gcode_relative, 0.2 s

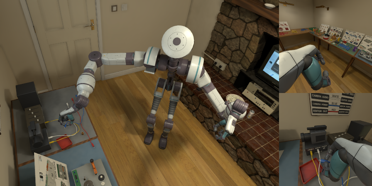R 747 -696 904, 44 6 -89, 12 -99 -1, 0, tips 24 42 133, 28 68 136, 9 56 79. L 602 408 1117, 16 -56 -82, -96 -27 0, 14, tips 24 -34 133, 26 -83 135, 8 -54 93. Base. Camera 1554 66 2218, -72 -16 -68, -29 96 7

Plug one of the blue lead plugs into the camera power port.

T1 G91 G1 X-0.8 Y-22.7 Z-3.1 A0.6 B0.1 C-6.2 S0.0
T1 M100 (middle) 0.0 0.0 -1.2
T2 G91 G1 X0.0 Y0.0 Z0.0 A0.0 B0.0 C0.0 S14.0
